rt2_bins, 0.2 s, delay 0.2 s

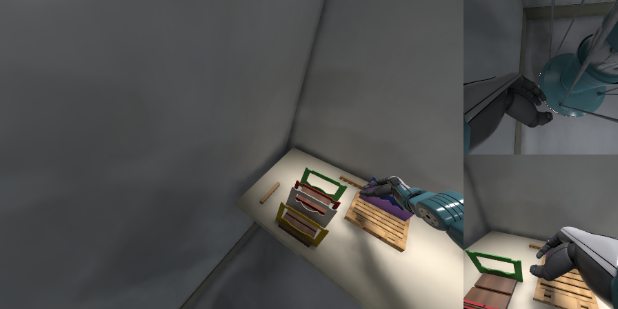R 567 -391 940, 40 43 -81, 75 -66 3, 9, tips 15 30 124, 16 64 126, 6 43 74. L -1 238 612, -60 -28 -75, -80 14 58, 26, tips 15 -26 124, 22 -67 125, 4 -67 125. Base. Camera 134 12 1424, 75 11 -66, 14 -99 0

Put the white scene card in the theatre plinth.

0 119 165 128 127 130 129 230 128 128 128 128 128 128 128 128 128 128 128 128 128 128 128 187 128 128 128 128 128 128 128 128 128 128 128 128
